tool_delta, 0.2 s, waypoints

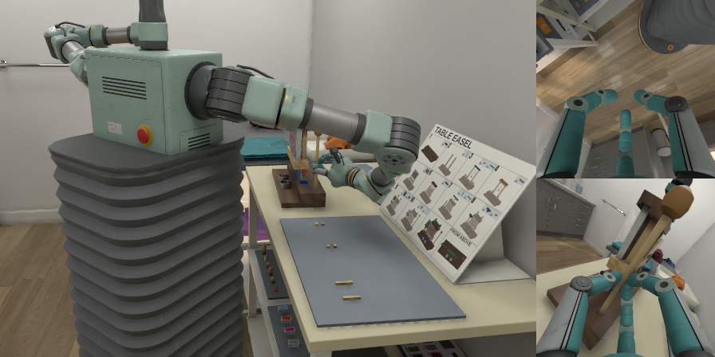R 167 432 1373, -56 2 83, 83 -1 56, 6, tips 0 -15 146, 7 6 144, -7 6 144. L -366 289 1516, 0 100 0, 16 0 -99, 29, tips 0 22 147, 19 -11 147, -20 -11 147. Base. Camera 571, 1 33 94, 100 -2 0

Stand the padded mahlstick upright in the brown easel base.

R499500500500500500515t500494500i511504503m489504503 L500500500500500500501t500500500i500500500m500500500 B500500500
